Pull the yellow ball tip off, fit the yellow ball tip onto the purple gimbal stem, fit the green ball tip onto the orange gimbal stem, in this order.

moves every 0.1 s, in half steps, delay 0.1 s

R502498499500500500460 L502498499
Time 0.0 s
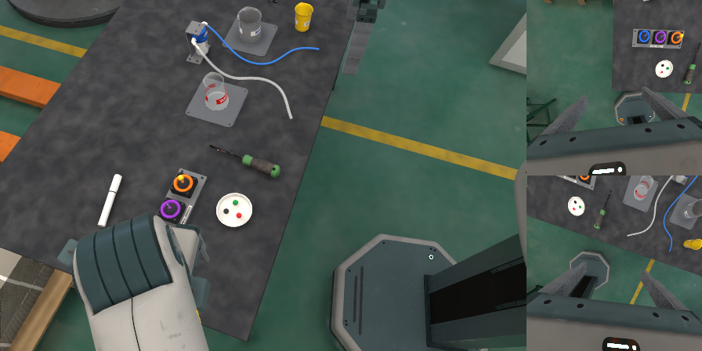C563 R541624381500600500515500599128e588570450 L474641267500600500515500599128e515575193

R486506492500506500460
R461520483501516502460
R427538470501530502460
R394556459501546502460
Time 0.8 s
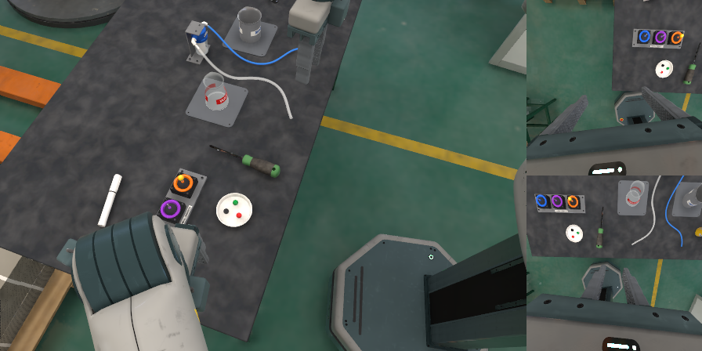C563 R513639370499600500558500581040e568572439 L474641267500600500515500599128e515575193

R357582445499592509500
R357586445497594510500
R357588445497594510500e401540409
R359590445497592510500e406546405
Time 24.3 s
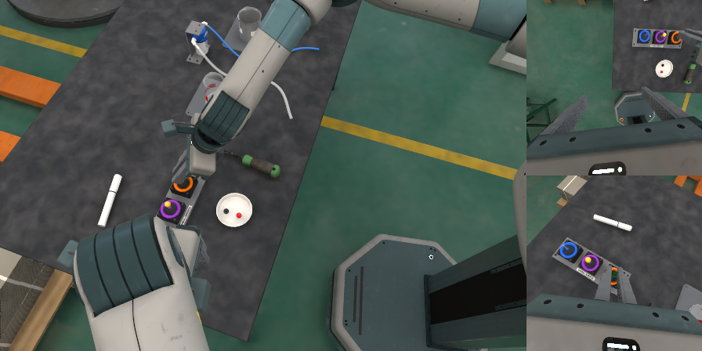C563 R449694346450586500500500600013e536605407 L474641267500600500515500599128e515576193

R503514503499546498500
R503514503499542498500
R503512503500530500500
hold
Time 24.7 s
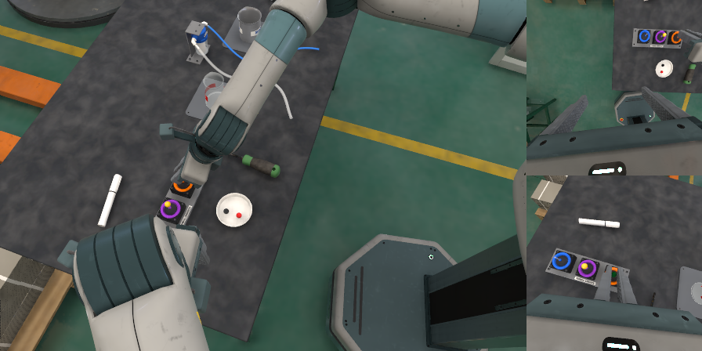C563 R449694347451586511522500598013e533607402 L474641267500600500515500599128e515576193

hold
hold
hold
R504508500499500498500
hold
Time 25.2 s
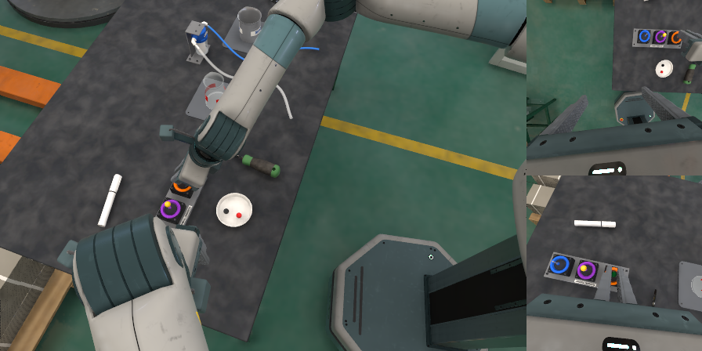C563 R449695347451586513525500597013e533607401 L474641267500600500515500599128e515576193

R504508499499494498500
R502510499499486498500
R502510499499476498500
R504510499499468498500
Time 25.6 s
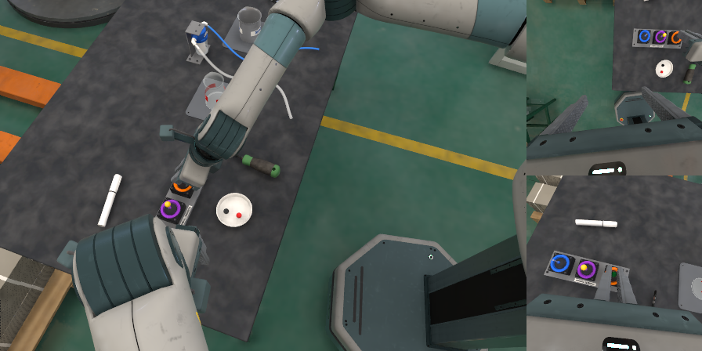C563 R449695347451586510520500598013e534607402 L474641267500600500515500599128e515576193

R503510497500460500500
R503508497500456500500
R503506497500454500500
R503506497500454500500
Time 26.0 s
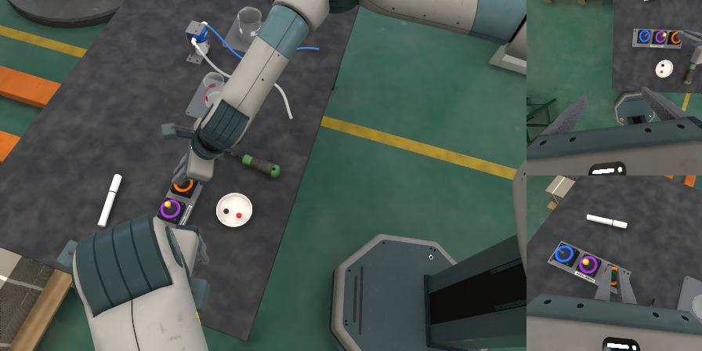C563 R449696346450586499498501600013e536607407 L474641267500600500515500599128e515576193

R503504497500456500500
R503504497502460499500
R504504499502470499500
hold
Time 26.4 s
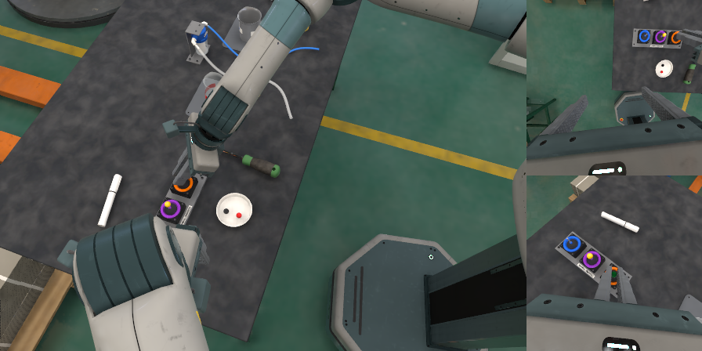C563 R449696346451586488477500597013e538606411 L474641267500600500515500599128e515576193

R502504499500492500500
hold
hold
hold
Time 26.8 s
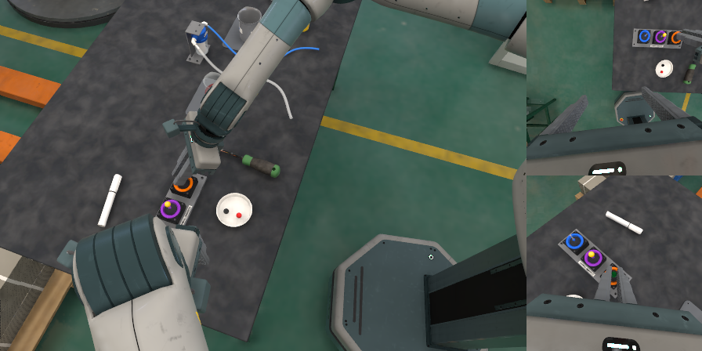C563 R449696346452586486473500596013e539606411 L474641267500600500515500599128e515576193

R504508499500486500500
R504510499500474500500
R504512499500472500500
hold
hold
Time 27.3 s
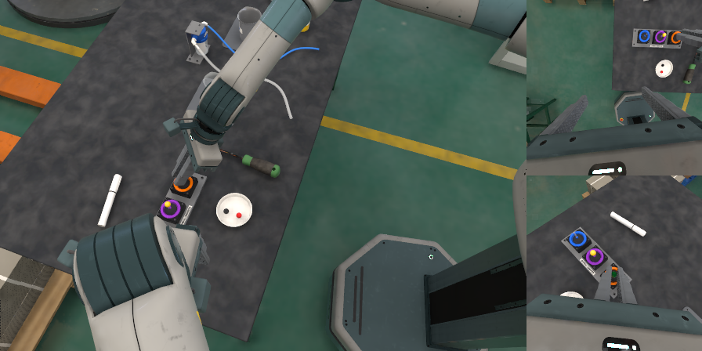C563 R449696345453586481463501593013e539606413 L474641267500600500515500599128e515576193

hold
hold
R503510501501500497500
hold
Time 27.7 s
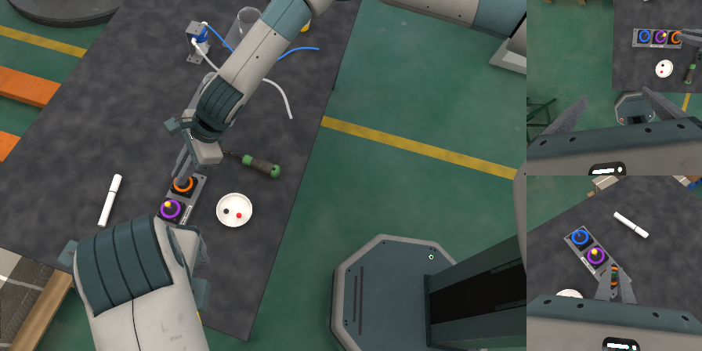C563 R449696345453586480461500592013e539606413 L474641267500600500515500599128e515576193

hold
hold
R503502501
R503494501
hold
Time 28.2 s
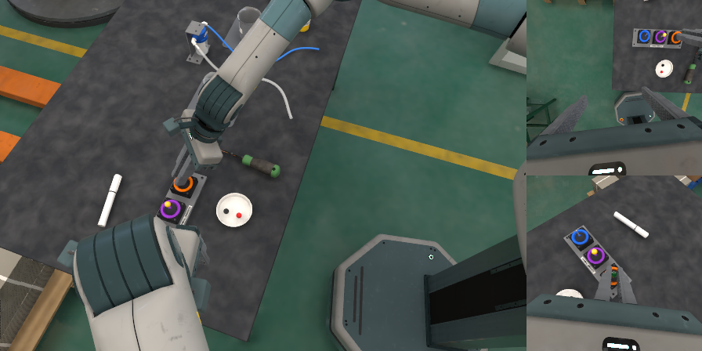C563 R449696345454587480461500592013e539605412 L474641267500600500515500599128e515576193

hold
hold
R503492501
hold
hold
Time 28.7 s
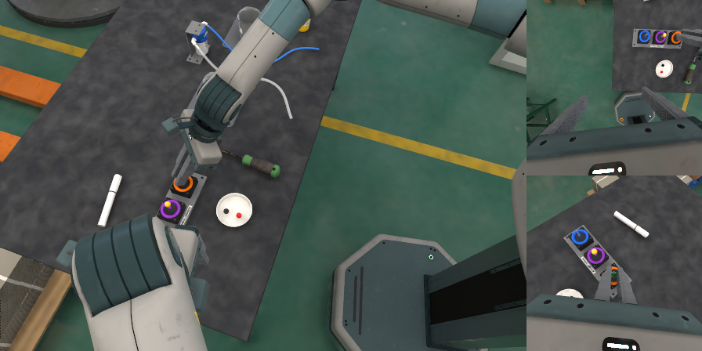C563 R449696345455587480461501592013e539605412 L474641267500600500515500599128e516576193

R503492501501500502517
hold
hold
hold
R504486500
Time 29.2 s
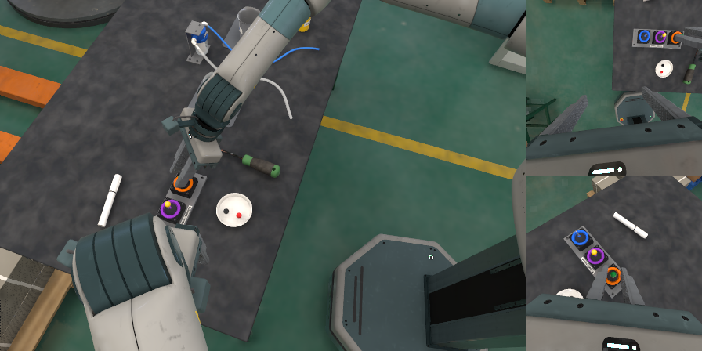C563 R449695346454587481461500592030e539605413 L474641267500600500515500599128e515576193

R509460501
R514424503e507452512 Le498502505
R522392507
R526376507
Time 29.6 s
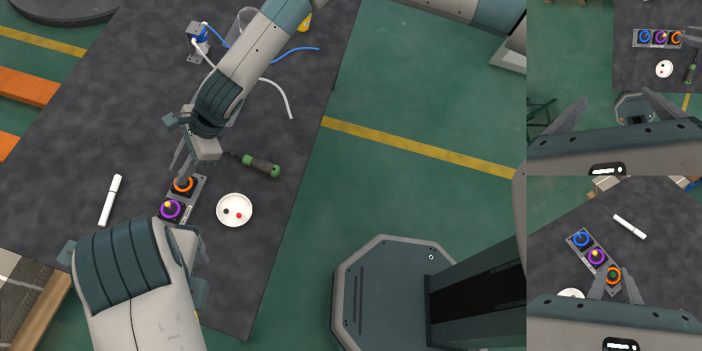C563 R450689346454587481461500592030e541599415 L474641267500600500515500599128e516576193

R527378509
R522402507
R515438505499500498500
hold
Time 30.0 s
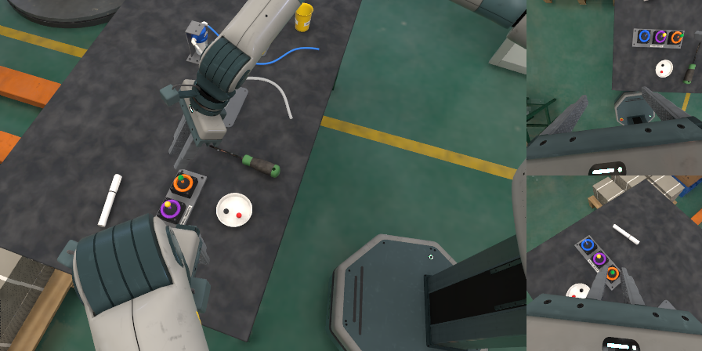C563 R454671347453586481461500592030e544589419 L474641267500600500515500599128e516576193

hold
hold
hold
hold
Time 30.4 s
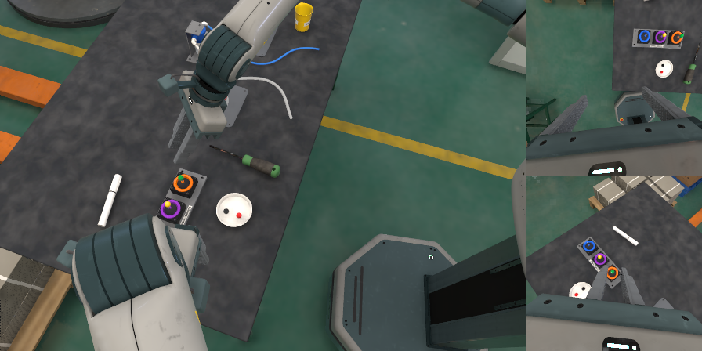C563 R454669348454587480461500592030e544589419 L474641267500600500515500599128e516576193

hold
hold
hold
hold
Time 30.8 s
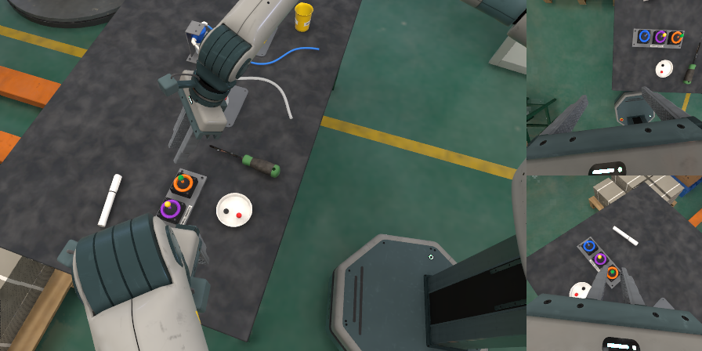C563 R454669348454587480461500592030e544589419 L474641267500600500515500599128e516576193

hold
hold
hold
hold
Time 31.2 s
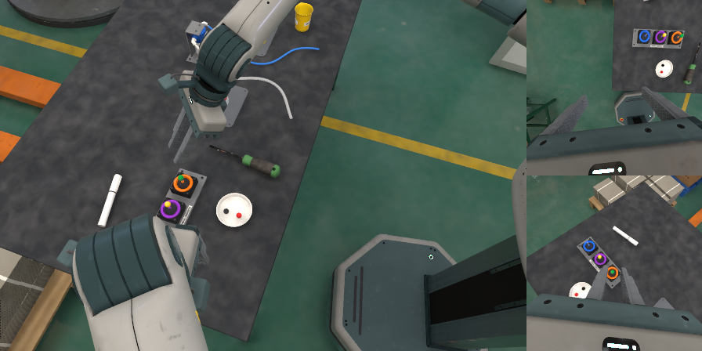C563 R454669348454587480461500592030e544589419 L474641267500600500515500599128e516576193

done
